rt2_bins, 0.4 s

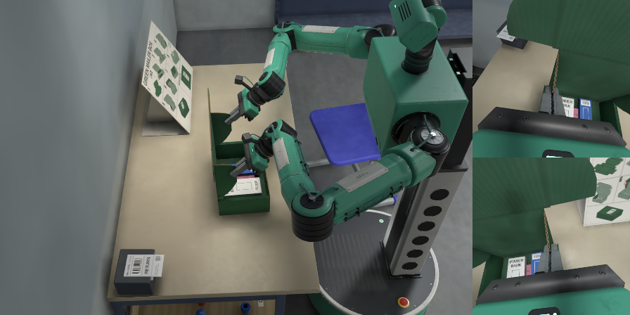R 610 -125 206, 71 4 -70, 6 -100 0, 2. L 597 116 204, 71 6 -70, 8 -100 0, 2. Base. Camera 593 1193 1441, 0 -68 -74, -100 3 -3

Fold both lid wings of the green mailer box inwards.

0 85 125 91 128 128 128 255 85 125 91 128 128 128 255 128 128 128
